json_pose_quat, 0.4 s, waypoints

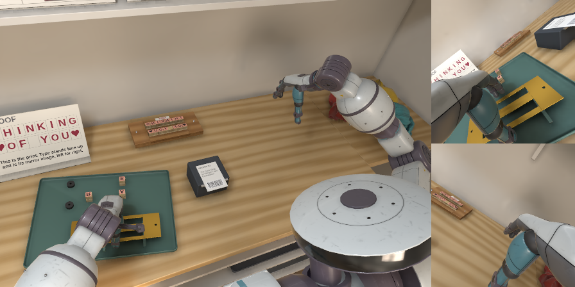R 720 -282 246, 0 0 -100, 100 0 0, 119, tips 21 -14 152, 30 130 154, 6 130 155. L 564 382 37, 2 -1 -100, -98 21 -2, 94, tips 22 -1 153, 33 -115 154, 9 -115 154. Base. Camera -13 418 1018, 60 -35 -72, -39 -91 12
{"right": {"position": [0.720, -0.282, 0.246], "rotation": [0.000, 0.707, 0.707, 0.000], "gripper": 0.119, "thumb": [0.021, -0.014, 0.152], "index": [0.030, 0.130, 0.154], "middle": [0.006, 0.130, 0.155]}, "left": {"position": [0.564, 0.382, 0.037], "rotation": [0.007, -0.627, 0.779, -0.010], "gripper": 0.094, "thumb": [0.022, -0.001, 0.153], "index": [0.033, -0.115, 0.154], "middle": [0.009, -0.115, 0.154]}, "base": [0.000, 0.000, 0.000]}

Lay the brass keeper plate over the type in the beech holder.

{"right": {"position": [0.720, -0.282, 0.245]}, "left": {"position": [0.564, 0.380, 0.022], "rotation": [0.007, -0.630, 0.776, -0.010], "index": [0.034, -0.116, 0.154]}}
